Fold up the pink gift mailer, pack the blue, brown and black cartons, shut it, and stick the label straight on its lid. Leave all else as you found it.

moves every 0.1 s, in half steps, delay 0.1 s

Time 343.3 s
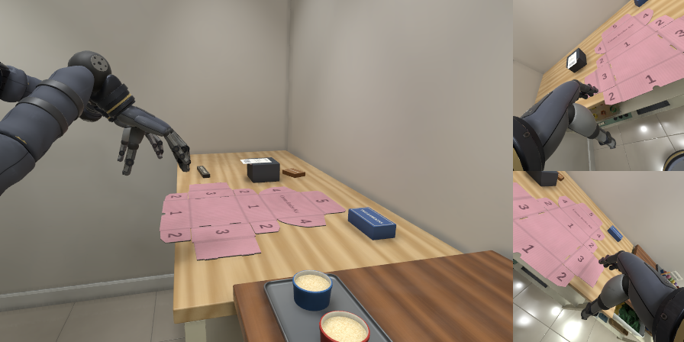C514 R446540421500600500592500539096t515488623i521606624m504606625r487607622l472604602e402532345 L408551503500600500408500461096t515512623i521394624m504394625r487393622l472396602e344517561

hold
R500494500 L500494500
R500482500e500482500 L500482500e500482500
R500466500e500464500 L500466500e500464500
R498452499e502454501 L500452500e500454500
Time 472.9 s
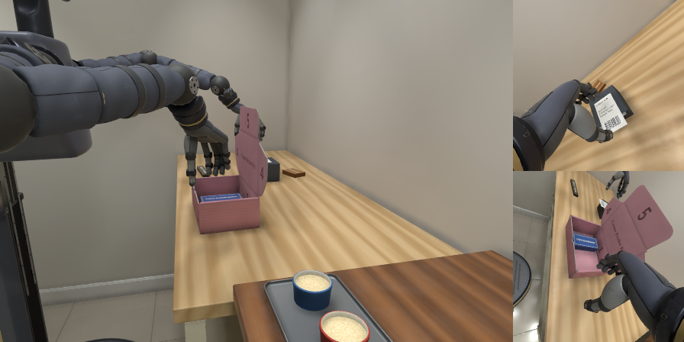C514 R469546426500600500535500594072t515503625i521591625m504590625r488591622l472590609e428503330 L493545564500600500402500481075t515498624i521408625m504409625r488408622l473409609e395475584

L461498546500490500500e456496519 B500500474
L461500546500490500500 B500500474
L459500547500490500500 B500500474
R500498500 L459500547499490502500 B500500474
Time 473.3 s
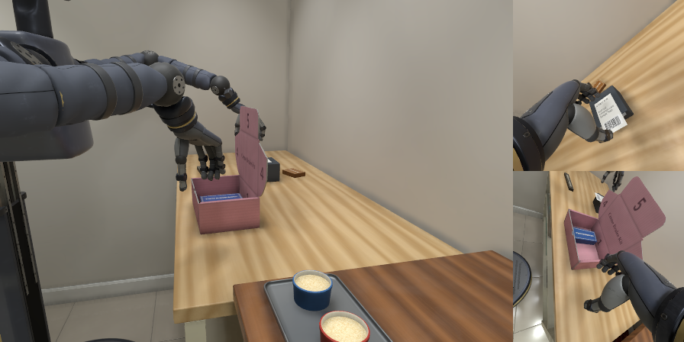C514 R467546418500600500542500591072t515503625i521591625m504590625r488591622l472590609e418503325 L493545563500600500402501481075t515498624i521408625m504409625r488408622l473409609e395475586

L459500547499490502500 B500500474
L459500547500490500500 B500500475
R500500500 L458500549500490500500 B500500475
L458500549500490500500e452508517 B500500474
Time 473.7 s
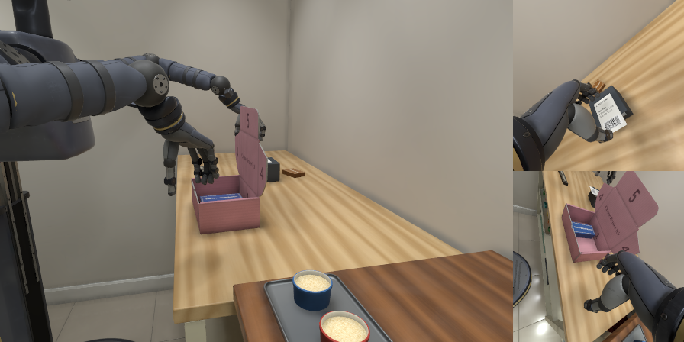C514 R464546409500600500549500587072t515503625i521591625m504590625r488591622l472590609e408503321 L493545564500600500402500481075t515498624i521408625m504409625r488408622l473409609e395478588

L461500546500490500500 B500500474
L462498544500490500500 B500500475
L459500545500490500500 B500500475
L459500547500490500500 B500500475
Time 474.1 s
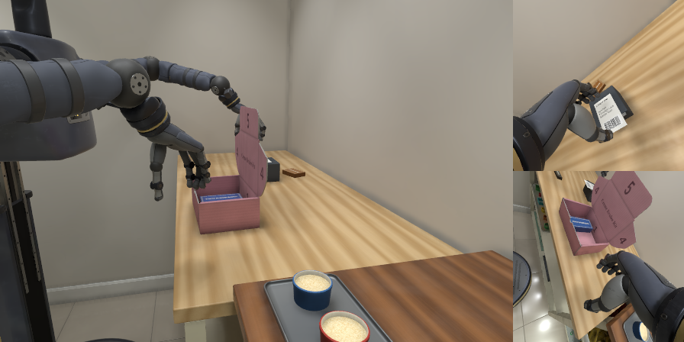C514 R460546402500600500555500583072t515503625i521591625m504590625r488591622l472590609e398503318 L493545564500600500402500481075t515498624i521408625m504409625r488408622l473409609e395481589

R499500502 L460500548500490500500 B500500476
R501500503 L461500546502490501500 B500500476
L462500544501490503500 B500500476
L462500542499490502500 B500500476
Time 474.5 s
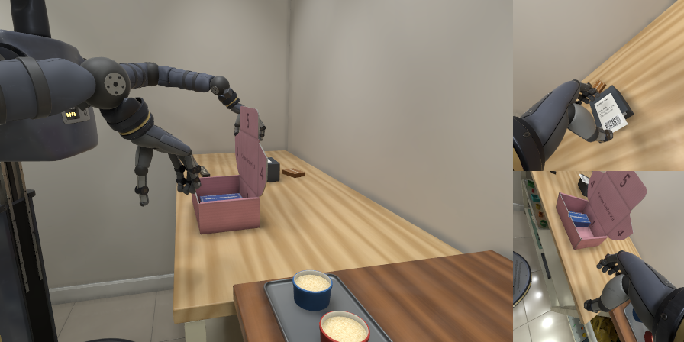C514 R456546395500600500561500579072t515503625i521591625m504590625r488591622l472590609e389503315 L493545564500600500402500481075t515498624i521408625m504409625r488408622l473409609e394486589

R500500500 L462500544500490500500 B500500477
L462500544500490500500 B500500478
R499500502 L462500542500492500500 B500500478
R501500503 L465500541500492500500 B500500479
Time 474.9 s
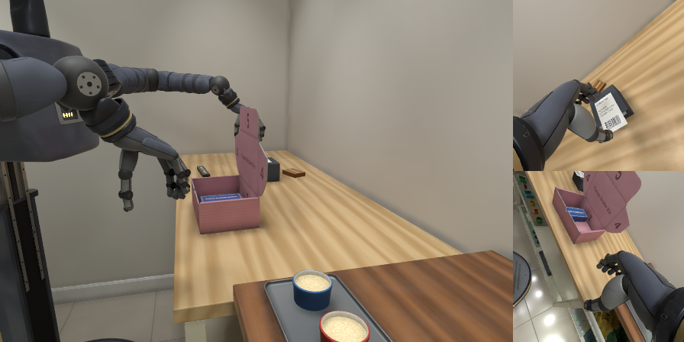C514 R452546388500600500566500575072t515503625i521591625m504590625r488591622l472590609e379503314 L492545564500600500402500481075t515498624i521408625m504409625r488408622l473409609e393493589

R501500503500498500500 L466500539500492500500 B500500479
L466500539500490500500 B500500480
L466500539500492500500e460534501 B500500480
L468500538500492500500e466536499 B500500480
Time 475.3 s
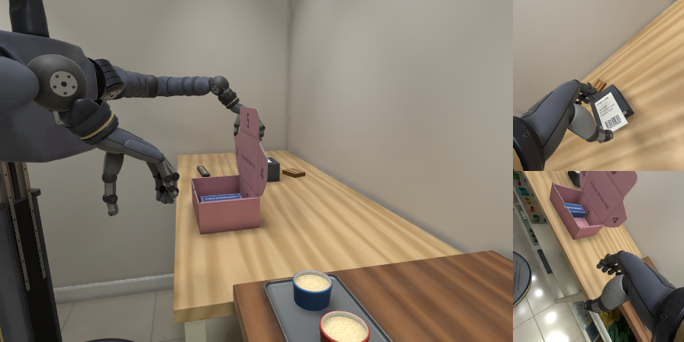C514 R448546383500600500570500571072t515503625i521591625m504590625r488591622l472590609e371504313 L492545565500600500402500480075t515498624i521408625m504409625r488408622l473409609e392499588

R501498503 L469500536500492500500 B500500481
L469500534501492503500 B500500482
R504500501 L469500534501492503500 B500500483
L471500535500492500500 B500500483
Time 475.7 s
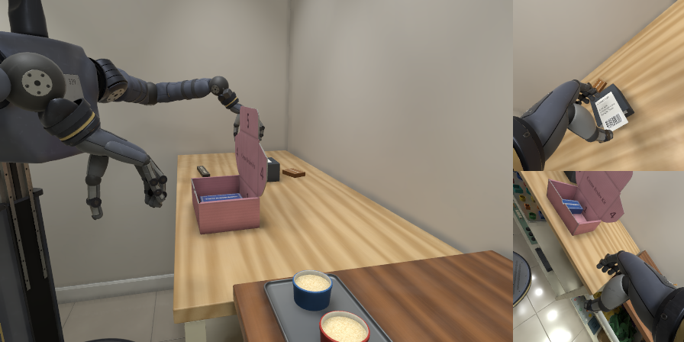C514 R444545378500600500574500567072t515503625i521591625m504590625r488591622l472590609e364504312 L492545565500600500402500480075t515498624i521408625m504409625r488408622l473409609e392505586

R501500503 L472500533500492500500 B500500484
R501500503500498500500 L473500531500494500500e470526496 B500500485
R501500503 L473500529500494500500e472528495 B500500486
R501500503 L476500528500494500500 B500500486
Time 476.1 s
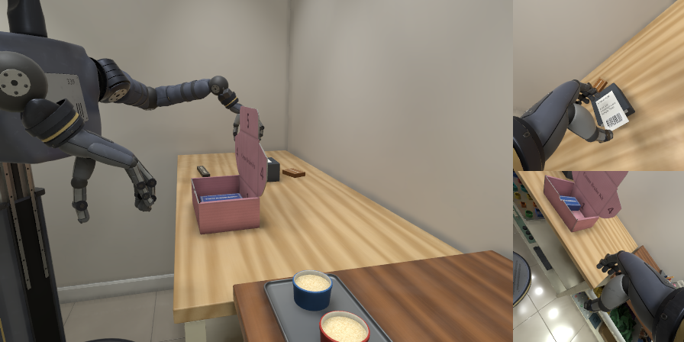C514 R441546375500600500577500564072t515503625i521591625m504590625r488591622l472590609e359505312 L491545566500600500402500480075t515498624i521408625m504409625r488408622l473409609e391511584

R501500503 L478500526500494500500 B500500487
L479500525500494500500 B500500488
R501500503 L479500525 B500500489
R503500503e506498500 L480500523500496500500 B500500489
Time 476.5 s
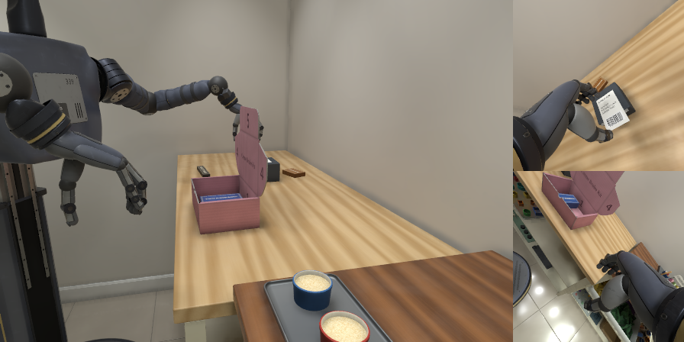C514 R438546372500600500579500561072t515503625i521591625m504590625r488591622l472590609e354506312 L491545566500600500402500479075t515498624i521408625m504409625r488408622l473409609e390514582

R503500503500498500500 L480500521500494500500 B500500490
L483500519e485514495 B500500492
R502500501 L483500518499496502500e487514495 B500500493
R503500503 L486500516500496500500e489510496 B500500493
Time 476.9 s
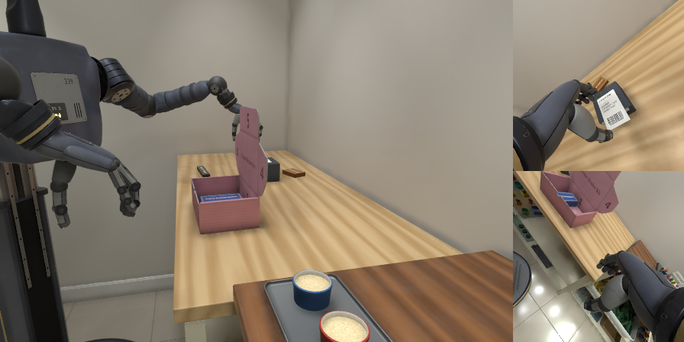C514 R437546370500600500580500560072t515503625i521591625m504590625r488591622l472590609e352506312 L490545567500600500402500479075t515498624i521408625m504409625r488408622l473409609e390517580

L489500513e491508497 B500500493
R502500501500498500500 L490500511500498500500 B500500495
R502500501 L490498511 B500500496
R503500503 L490500511500498500500 B500500497
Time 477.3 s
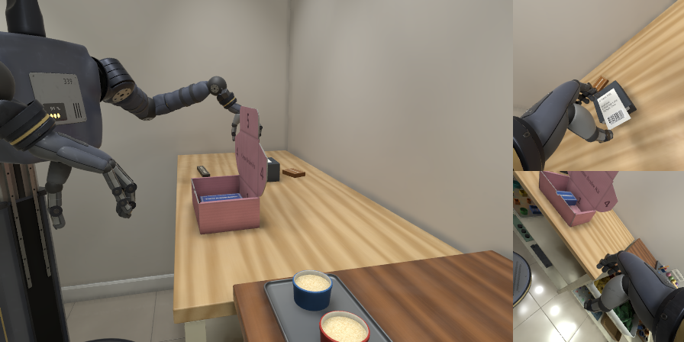C514 R436546369500600500581500559072t515503625i521591625m504590625r488591622l472590609e350506313 L489545568500600500402500478075t515498624i521408625m504409625r488408622l473409609e389518579

L493500508500498500500
R501500503 L494500506502498501500 B500500499
R502500501 L494500504
R502500501500498500500 L497500503500498500500
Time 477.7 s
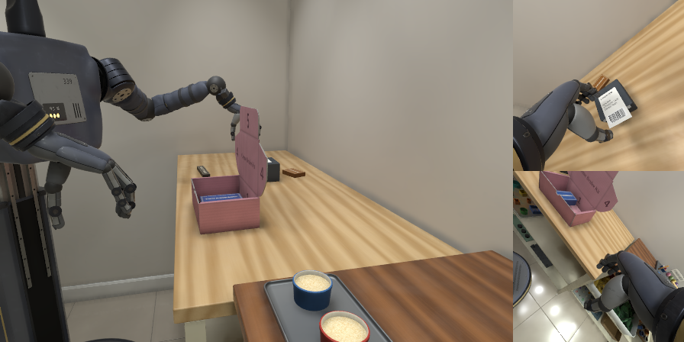C514 R436546370500600500581500559072t515503625i521591625m504590625r488591622l472590609e350507313 L488545569500600500403500478075t515498624i521408625m504409625r488408622l473409609e389519579

R503500503 L497500503
hold
hold
hold
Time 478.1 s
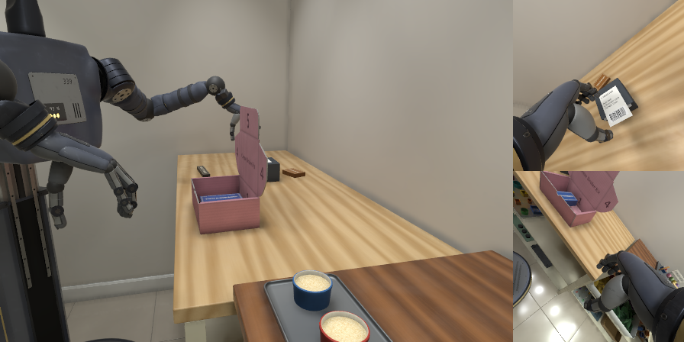C514 R436546370500600500580500559072t515503625i521591625m504590625r488591622l472590609e351508313 L488545569500600500403500477075t515498624i521408625m504409625r488408622l473409609e388519579

L536504512500492500500
L573510523500482500500
L592512527500478500500
L592512529500478500500e581454504
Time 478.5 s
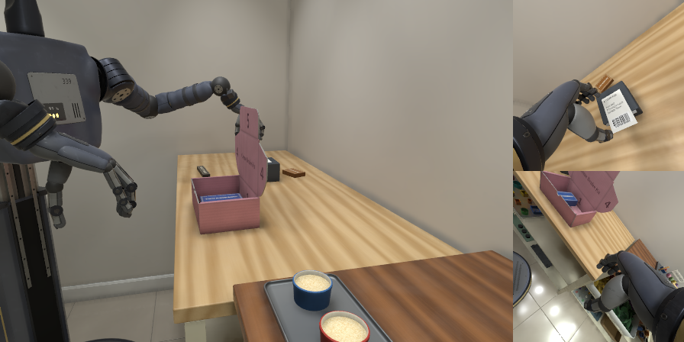C514 R436546370500600500580500559072t515503625i521591625m504590625r488591622l472590609e351508313 L497546572500600500405500469075t515498624i521408625m504409625r488408622l473409609e399512581

L589510530500478500500
L587510530501480498500
L588514528503480499500e587422487
L588520528503482499500e593426475
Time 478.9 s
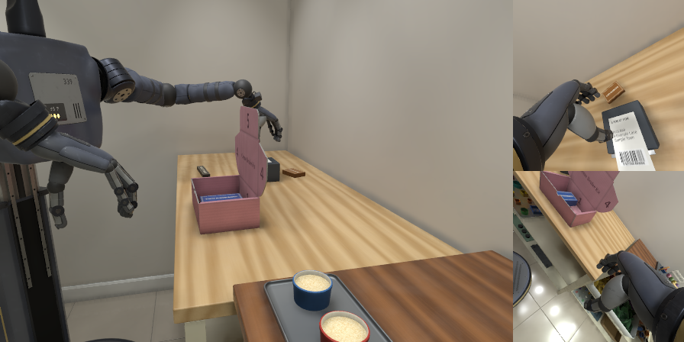C514 R436546370500600500580500559072t515503625i521591625m504590625r488591622l472590609e351507313 L516549579500600500411500455075t515498624i521408625m504409625r488408622l473409609e417499579

L586532525501484498500e594446466
Re501508503 L580542525501488498500e591470457
L573552523
L566564518
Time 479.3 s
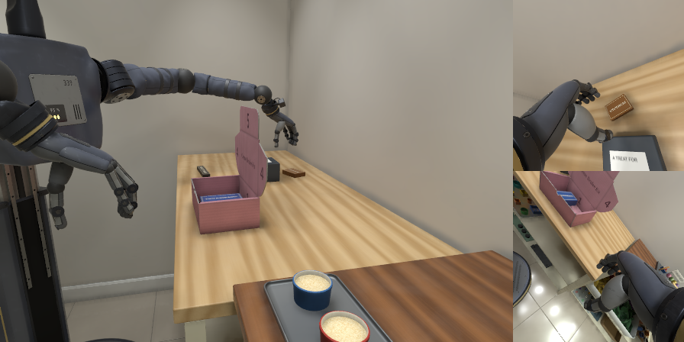C514 R437545370500600500580500560072t515503625i521591625m504590625r488591622l472590609e351508313 L533555584500600500415500447075t515498624i521408625m504409625r488408622l473409609e436490571

L542544512501498498500
L515514505
hold
hold
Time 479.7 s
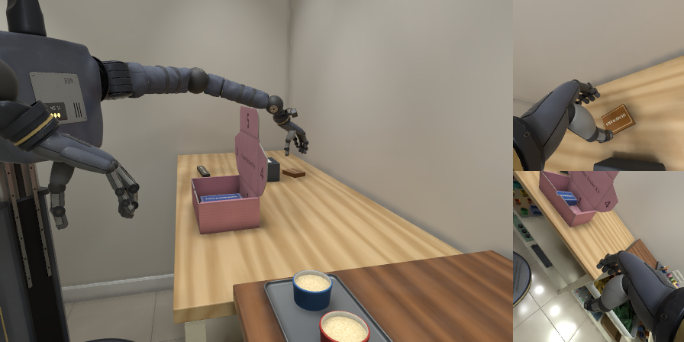C514 R437546370500600500580500559072t515503625i521591625m504590625r488591622l472590609e351508313 L541563586500600500416500446075t515498624i521408625m504409625r488408622l473409609e443491566

hold
hold
L503502499
hold
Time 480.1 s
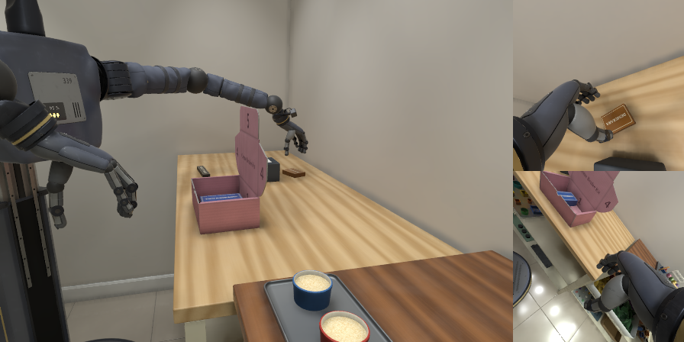C514 R436546370500600500580500559072t515503625i521591625m504590625r488591622l472590609e351508313 L541563586500600500416501446075t515498624i521408625m504409625r488408622l473409609e443491566

L500500500
hold
hold
L498538495497500501500
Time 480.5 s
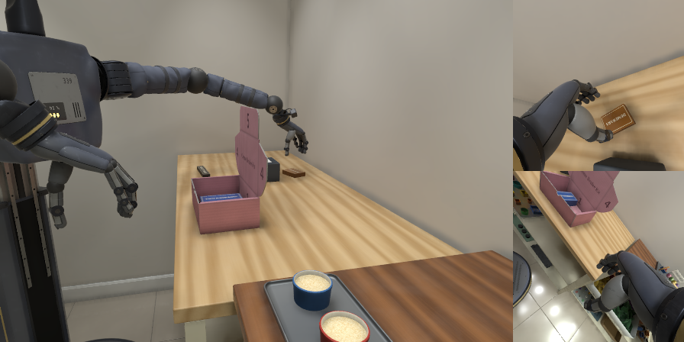C514 R436546370500600500580500559072t515503625i521591625m504590625r488591622l472590609e351508313 L541563586500600501416501446075t515498624i521408625m504409625r488408622l473409609e443491566

L494572492
L494580494
L495568496
L497556497
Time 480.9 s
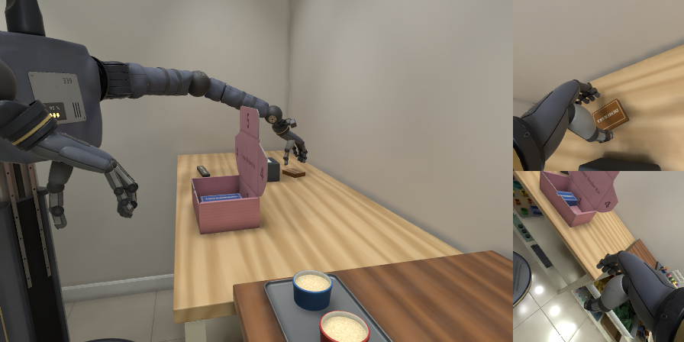C514 R436546370500600500580500559072t515503625i521591625m504590625r488591622l472590609e351508313 L540576585500600499416499446075t515498624i521408625m504409625r488408622l473409609e446496563

L498544499
L500526500
hold
hold
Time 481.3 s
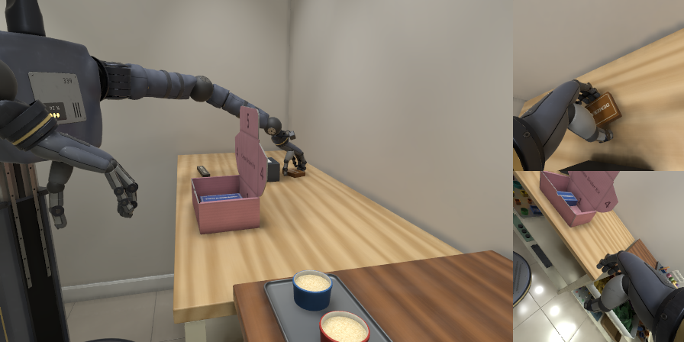C514 R436546370500600500580500559072t515503625i521591625m504590625r488591622l472590609e351508313 L540584585500600499416499446075t515498624i521408625m504409625r488408622l473409609e448499561

hold
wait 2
Lt500494500i500505500m500505500r500504500l499505501
Ll499505501
Lt500494500i500505500m500505500r500504500l500503500
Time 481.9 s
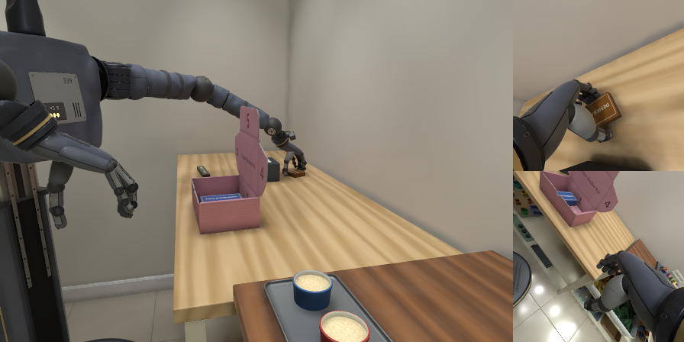C514 R436546370500600500580500559072t515503625i521591625m504590625r488591622l472590609e351508313 L540584585500600499416499446067t515494624i521412625m504412625r488411622l473416611e448499561

Lt500495500i500505500m500505500r500504500
Lt500495500i500505500m500505500r500505500l499497498
Lt500495500i500505500m500505500r500505500l499495498
Lt500496500i500505500m500505500r500505500l499492498
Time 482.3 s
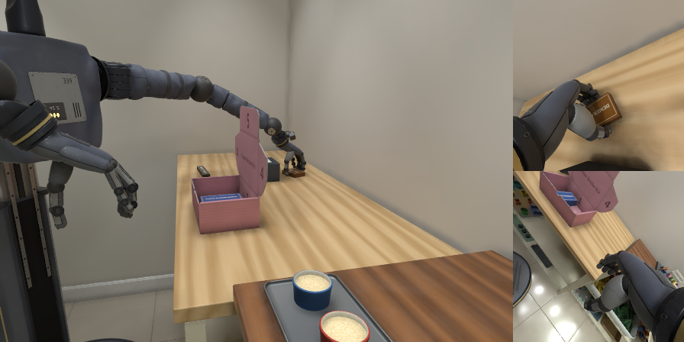C514 R436546370500600500580500559072t515503625i521591625m504590625r488591622l472590609e351508313 L540584585500600499416499446056t515489624i521417625m504417625r488416622l474417611e448499561

Lt499500500i500505500m500500501r500505500
Lt500497500i500501500r500505500
Lt500491500i500502500m500501500
Lt501486499i500504500m500503499r500501500
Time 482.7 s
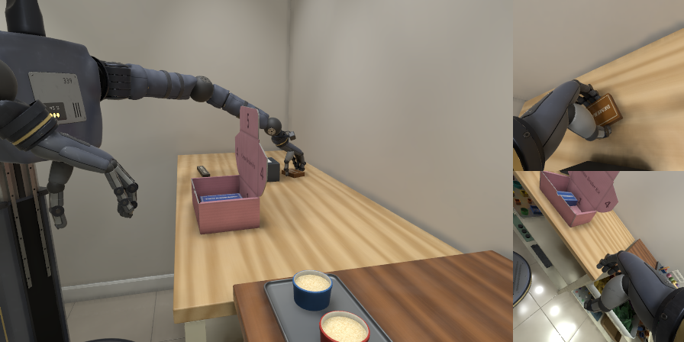C514 R436546370500600500580500559072t515503625i521591625m504590625r488591622l472590609e351508313 L540584585500600499416499446055t515489624i521419625m504418626r488420622l473410609e448499561

hold
Li500506499m500503499
Li500507499m500504499
Lt499488499
Lr500502499
hold
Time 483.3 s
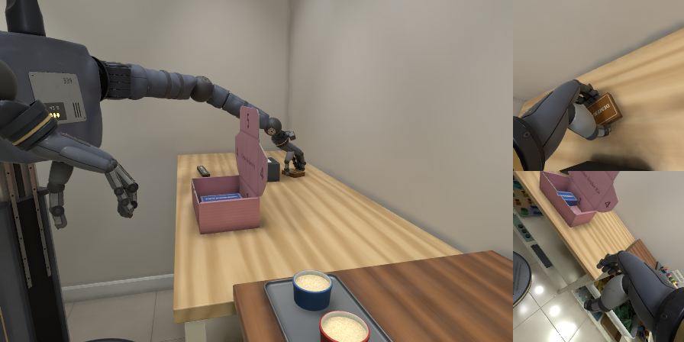C514 R436546370500600500580500559072t515503625i521591625m504590625r488591622l472590609e351508313 L540584585500600499416499446053t516487624i521419625m504419625r488419622l473410609e448499561

L500484500
L500458500
L500432500
L498416499
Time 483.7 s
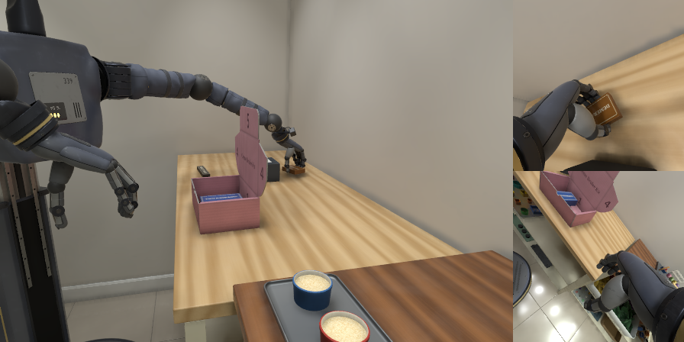C514 R436546370500600500580500559072t515503625i521591625m504590625r488591622l472590609e351508313 L540576585500600499416500446053t515487624i521419625m504419625r488419621l473410609e446496564

L496408499
L494400498500502500500
L475408492500506500500
L443428483500514500500
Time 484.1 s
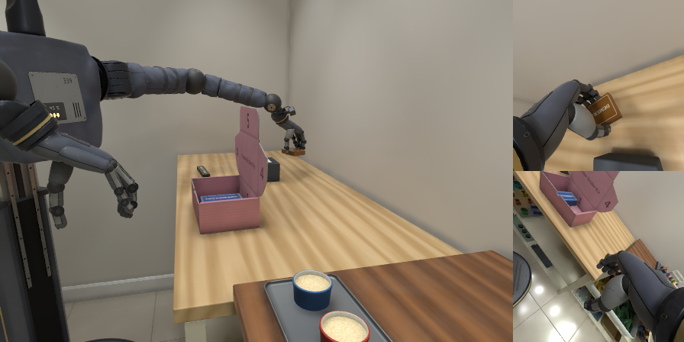C514 R437546370500600500580500559072t515503625i521591625m504590625r488591622l472590609e351508313 L538556584500600500415500447053t515487625i521419625m504419625r488419621l473410609e437491570

L415454475499520502500
L402476471499524502500
L399492468500526500500e393538535
Re499492497 L398500465498526499500
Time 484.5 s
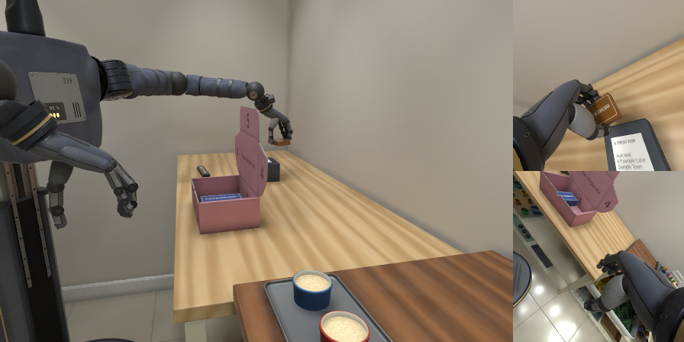C514 R436546370500600500580500560072t515503625i521591625m504590625r488591622l472590609e351508313 L518550578500600501408500462053t515487625i521419625m504419625r488419621l473410609e416496580

L396502465497526501500
L395500466499526502500
L395500466499526502500
L395502466499524502500
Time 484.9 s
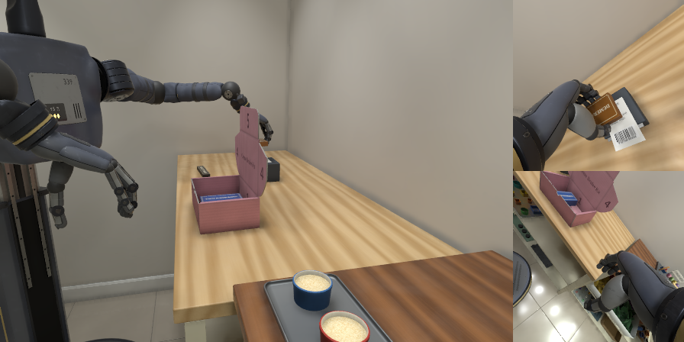C514 R436546370500600500580500559072t515503625i521591625m504590625r488591622l472590609e351507313 L497549571501600500402501479053t515487625i521419625m504419625r488419621l473410609e393504582

L398502465497526501500e400524489
L403502463497532501500e407524483
L414502462497534501500e418520480
L428504463499536502500
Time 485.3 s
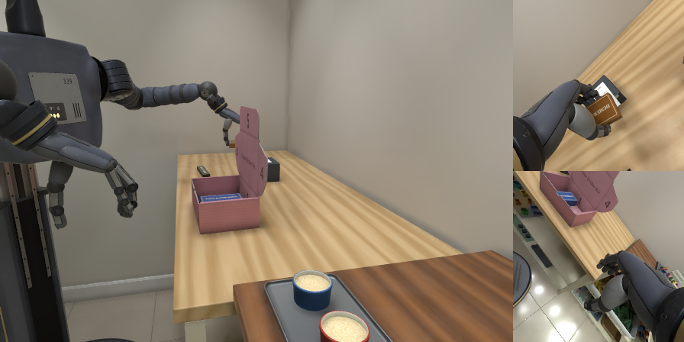C514 R436546370500600500580500559072t515503625i521591625m504590625r488591622l472590609e351507313 L476550564501600500400501501053t515487625i521419625m504419625r488419621l473410609e373509579

L445504464499538502500
L459504465499538502500
L467504468497538501500
L470504469497538501500e485508493
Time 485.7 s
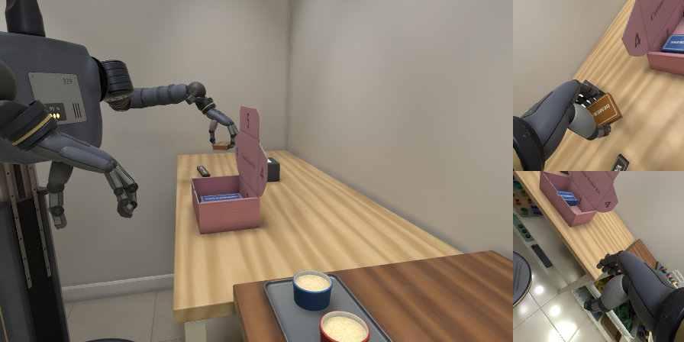C514 R436546370500600500580500559072t515503625i521591625m504590625r488591622l472590609e351507313 L466550556500600500404500528053t515487625i521419625m504419625r488419621l473410609e366509577

L473502468500538500500e491510495
L477502467500536500500e499506497
L477504467499536502500e500504500
L481504464499536502500
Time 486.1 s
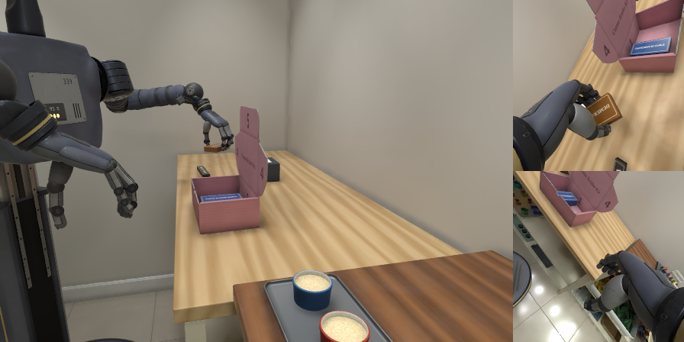C514 R436546370500600500580500559072t515503625i521591625m504590625r488591622l472590609e351507313 L461551549500600500415500553053t515487625i521419625m504419625r488419621l473410609e364510576

L483504458500538500500
L487504451498538499500
L494504437498536499500
L502506420500534500500e548498514
